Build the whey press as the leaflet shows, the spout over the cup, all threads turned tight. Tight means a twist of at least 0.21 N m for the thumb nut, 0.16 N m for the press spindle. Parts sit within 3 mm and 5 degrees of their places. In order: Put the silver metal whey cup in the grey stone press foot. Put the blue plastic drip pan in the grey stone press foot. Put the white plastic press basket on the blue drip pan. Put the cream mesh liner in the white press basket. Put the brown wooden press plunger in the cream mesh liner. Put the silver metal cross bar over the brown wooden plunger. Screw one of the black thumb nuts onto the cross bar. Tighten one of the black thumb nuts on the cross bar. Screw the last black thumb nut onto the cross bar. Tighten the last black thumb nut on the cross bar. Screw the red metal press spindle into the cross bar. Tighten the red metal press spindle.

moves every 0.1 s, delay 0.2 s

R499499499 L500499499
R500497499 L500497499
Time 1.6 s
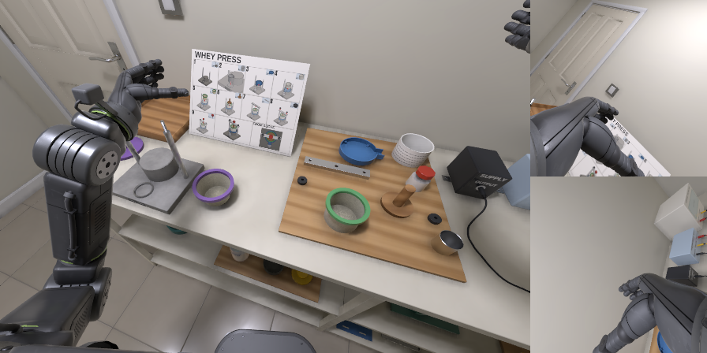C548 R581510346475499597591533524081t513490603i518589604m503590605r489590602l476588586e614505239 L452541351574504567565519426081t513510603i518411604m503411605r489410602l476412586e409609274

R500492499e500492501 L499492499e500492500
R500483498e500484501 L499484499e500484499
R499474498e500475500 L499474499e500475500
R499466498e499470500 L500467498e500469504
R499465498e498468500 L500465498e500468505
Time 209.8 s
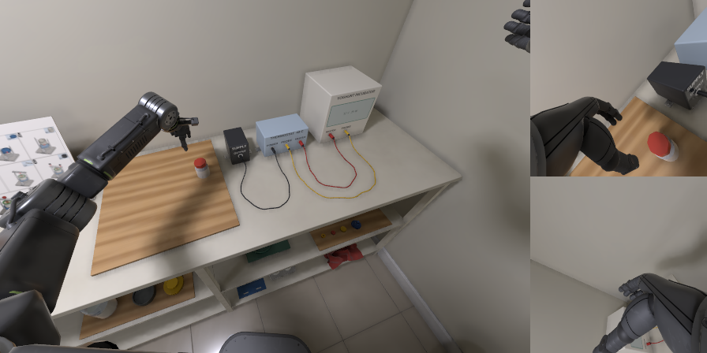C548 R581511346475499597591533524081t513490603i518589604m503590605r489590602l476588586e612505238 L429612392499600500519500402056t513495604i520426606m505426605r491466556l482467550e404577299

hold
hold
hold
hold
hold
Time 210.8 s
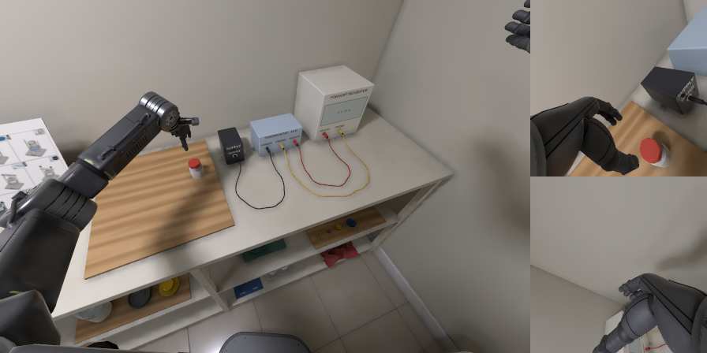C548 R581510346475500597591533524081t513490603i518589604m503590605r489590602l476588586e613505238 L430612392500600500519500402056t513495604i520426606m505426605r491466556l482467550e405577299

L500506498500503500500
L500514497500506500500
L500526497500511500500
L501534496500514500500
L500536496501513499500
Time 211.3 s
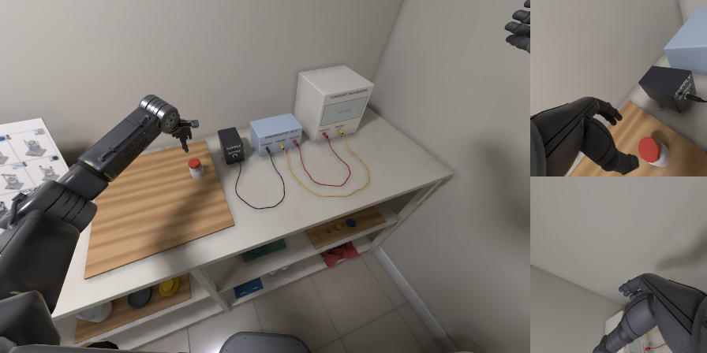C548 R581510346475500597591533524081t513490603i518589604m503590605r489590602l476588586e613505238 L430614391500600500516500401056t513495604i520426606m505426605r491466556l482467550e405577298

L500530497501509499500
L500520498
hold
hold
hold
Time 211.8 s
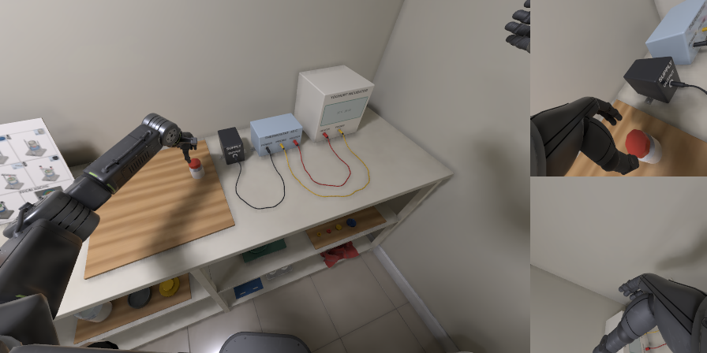C548 R581510346475500597591533524081t513490603i518589604m503590605r489590602l476588586e613505238 L430626391500600500502500400056t513495604i520426606m505426605r491466556l482467550e405582296

hold
L500506499
L500514499
L500522499
L500526499
L500524499
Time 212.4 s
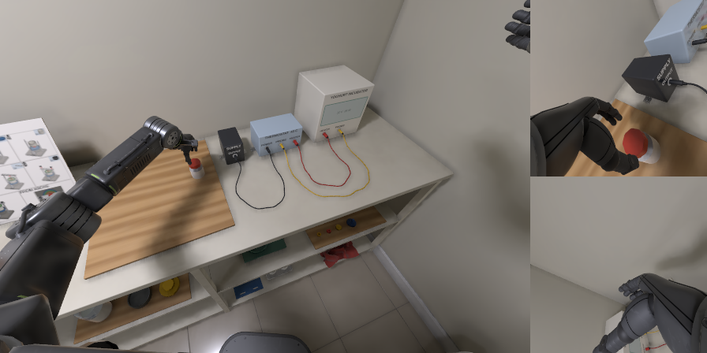C548 R581510346475500597591533524081t513490603i518589604m503590605r489590602l476588586e613505238 L430629391500600500502500400056t513495604i520426606m505426605r491466556l482467550e406584296

L500519499500500501500
L500511499
L500506499
L500502499500500500500
Lt499496501i500502500m500503501
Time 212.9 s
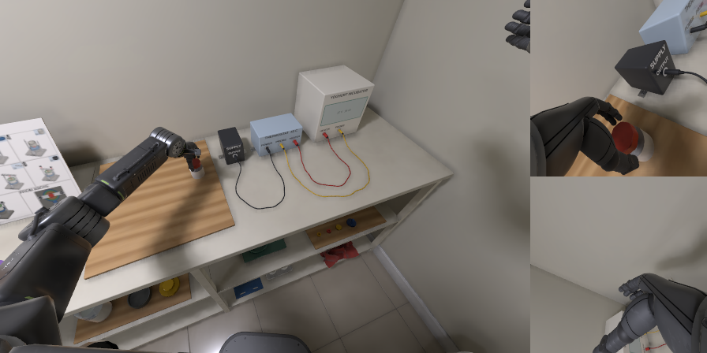C548 R581510346475500597591533524081t513490603i518589604m503590605r489590602l476588586e613505238 L430637391500600500502500400056t513495604i520426606m505426605r491466556l482467550e408586296

Lt499490501i500507500m500508501
Lt500488500i500511500m500512500
Lt500499500i500504500m500504500
Lt500497499i500502500m500503499r500500499
Lt500491498i500502499m500504498r500500497l501500498
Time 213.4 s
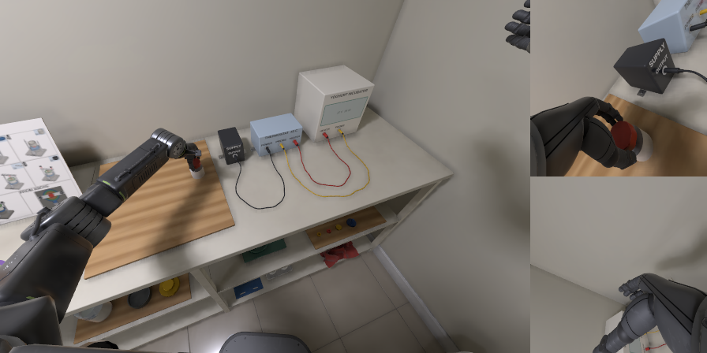C548 R581510346475500597591533524081t513490603i518589604m503590605r489590602l476588586e613505238 L430638391500600500502500400040t513487605i520434606m505434606r491466556l482467550e408586296

L500497498t501486497i500506499m500507498
L500489498t501488498
L500479498t501487498i499507499m500509498r500500498l501500498
L500467499r500500498
L499458498500499500500r500500498l500500498
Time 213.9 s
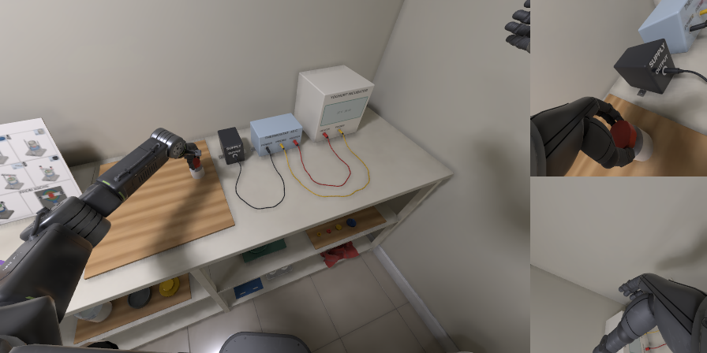C548 R581510346475500597591533524081t513490603i518589604m503590605r489590602l476588586e613505238 L430636391500600500502500400038t513485604i520435605m505434605r492466553l482467548e407585296

L495448495500497500500m500508499r500500498l500500498e486480501
L490441490500494500500
L484434486500491500500r500500498l500499498
L481431482500490500500
L479428480500490500500e476465495
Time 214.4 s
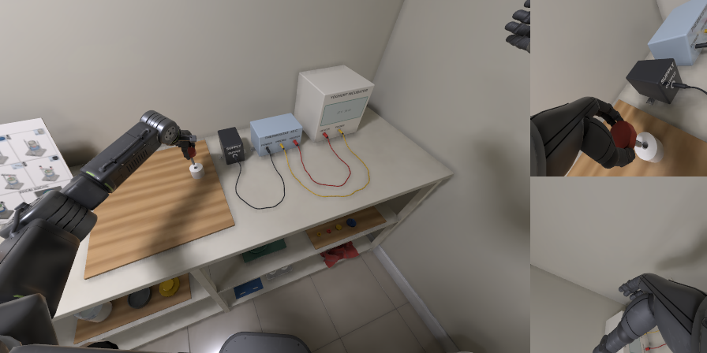C548 R581510346475500597591533524081t513490603i518589604m503590605r489590602l476588586e613505238 L428618389500600500506500400038t513486604i520435605m505435605r492467550l482467545e401579295

L478428479499490500500r500499499l500499499e474454494
L478429479499490500500e475449493
L479433480499490499500e479448493
L482443483499491499500e484457492
L486456486499493499500r500499499e490465495
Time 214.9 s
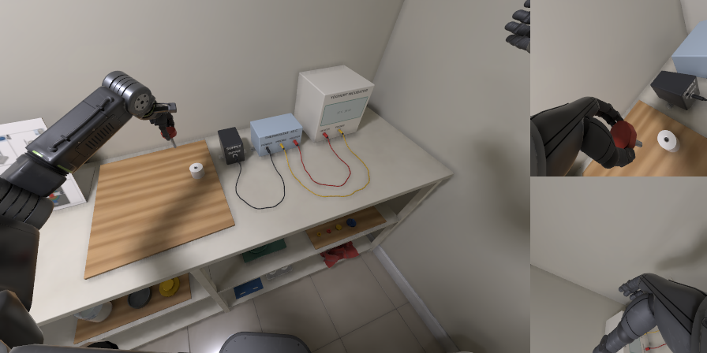C548 R581510346475500597591533524081t513490603i518589604m503590605r489590602l476588586e613505238 L421591382499600501519501402038t513486604i520435605m505435605r492466548l482465543e391562292

L491473491e494477496
Le498488499
L498494497
hold
hold
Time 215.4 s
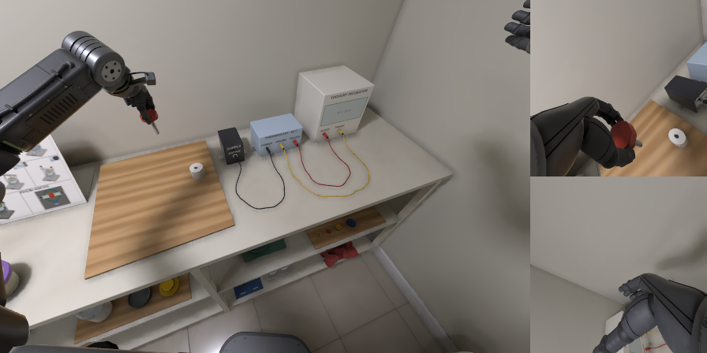C548 R581511346475500597591533524081t513490603i518589604m503590605r489590602l476588586e613505238 L416578378500600500527500404038t513486604i520435605m505435605r492465547l482465543e388553291

hold
hold
L500499499 B500505506
B499514516
B498525527
B497534537
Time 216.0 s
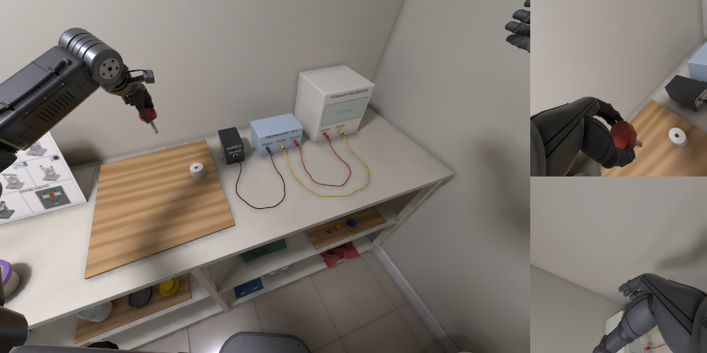C548 R581511346475500597591533524081t513490603i518589604m503590605r489590602l476588586e613505238 L416577378500600500527500404038t513486604i520435605m505435605r492465547l482465543e387553290

B496543547
B494550555
B494556561
B493559566
B492562569
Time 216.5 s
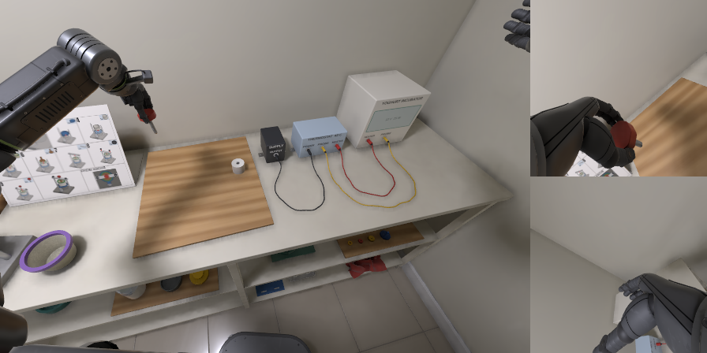C549 R581510345475500597591533524081t513490603i518589604m503590605r489590602l476588586e613504238 L416577378500600499527499404038t513486604i520435605m505435605r492465547l482465543e388553289

B492562570
B493561568
B493558565
B494554559
B495547552
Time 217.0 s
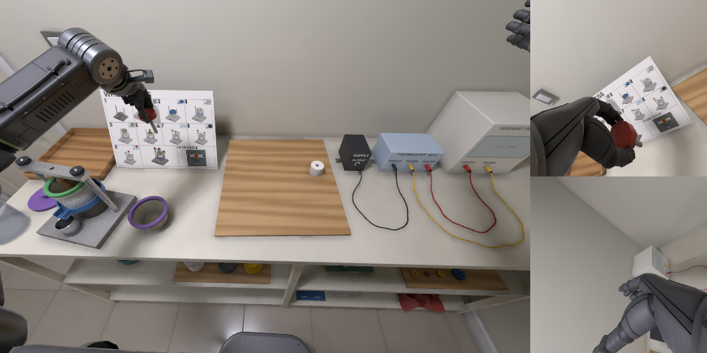C549 R581510345475500597591533524081t513490603i518589604m503590605r489590602l476588586e614505237 L416577378501600500527499404038t513486604i520435605m505435605r492465547l482465543e389553290

B496540544
B497531535
B498521523
B499511512
hold
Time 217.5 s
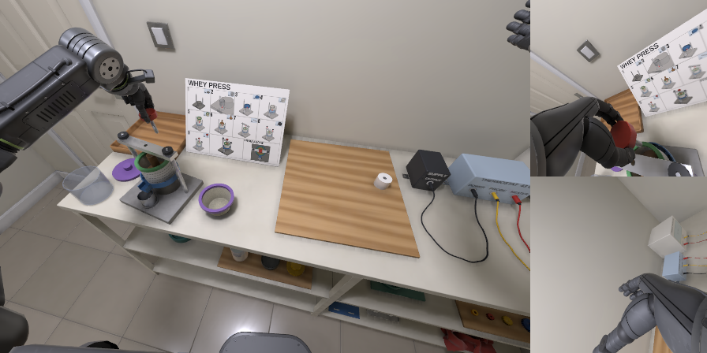C548 R582510346475500597592533523081t513490603i518589604m503590605r489590602l476588586e614505239 L417578378501600500527499404038t513486604i520435605m505435605r492465547l482465543e389553290

Lt499487498i500505500m500508498r499499499
hold
hold
hold
L494507498e498499498
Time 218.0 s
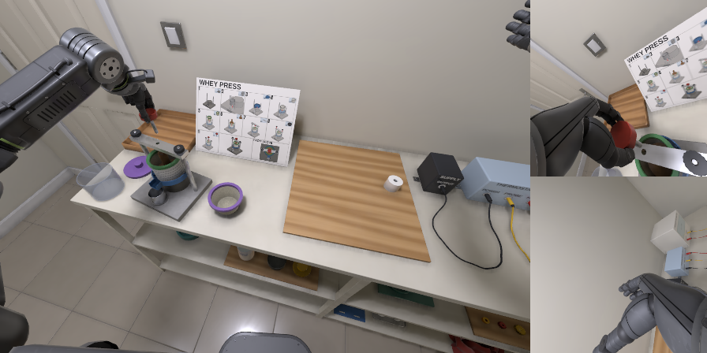C548 R581511346475499597591533524081t513490603i518589604m503590605r489590602l476588586e613505238 L416577378500600500527500404038t512486604i520436605m505435605r491464547l482465543e388553290

L492514497500499501500t502487498m499509497e495499494
L493520497e494498493
L494521497e495495495
L496516498
hold
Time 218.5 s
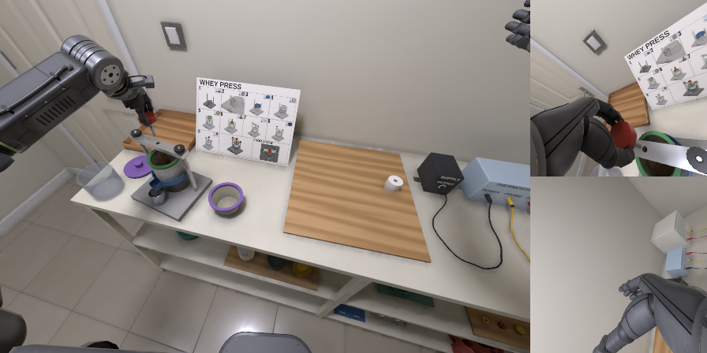C548 R581510346475500597591533524081t513490603i518589604m503590605r489590602l476588586e613505238 L414582378500600499527500404038t513486604i520436605m505436605r491464547l482465543e387553289

L499504498
hold
hold
hold
hold
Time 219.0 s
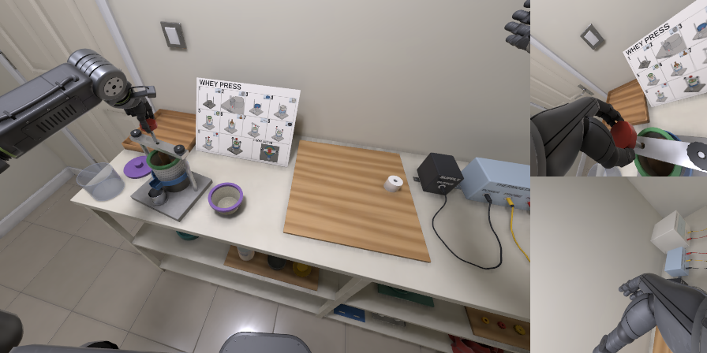C548 R581510346475500597591533524081t513490603i518589604m503590605r489590602l476588586e613505238 L414585378500600499527500404038t513486604i520436605m505436605r491464547l482465543e386552288

L500500498501500498500
L500501498502500497500
L500502498502500496500
L500503498
L500505498
L500505499
hold
